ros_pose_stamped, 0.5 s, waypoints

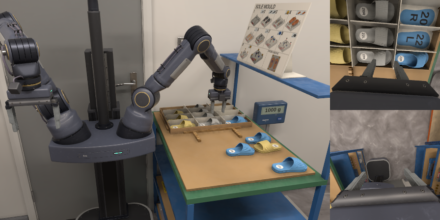R 411 -170 306, 0 0 -100, 0 -100 0, 110. L -80 609 109, -10 1 -100, 1 100 1, 51. Base. Camera 1205 80 642, -92 17 -36, 18 98 0
right_pose: {position: {x: 0.4114, y: -0.1695, z: 0.3064}, orientation: {x: 1.000, y: 0.000, z: 0.000, w: 0.001}}
right_gripper: {position: 0.1100}
left_pose: {position: {x: -0.0795, y: 0.6086, z: 0.1090}, orientation: {x: -0.004, y: -0.999, z: -0.007, w: 0.049}}
left_gripper: {position: 0.0511}
base: {forward: 0.0000, left: 0.0000, turn_left: 0.000}

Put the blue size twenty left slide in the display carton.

right_pose: {position: {x: 0.4116, y: -0.1695, z: 0.3063}, orientation: {x: 1.000, y: 0.000, z: 0.000, w: 0.000}}
left_pose: {position: {x: 0.1240, y: 0.6258, z: 0.1038}, orientation: {x: 0.007, y: -0.996, z: -0.001, w: 0.093}}
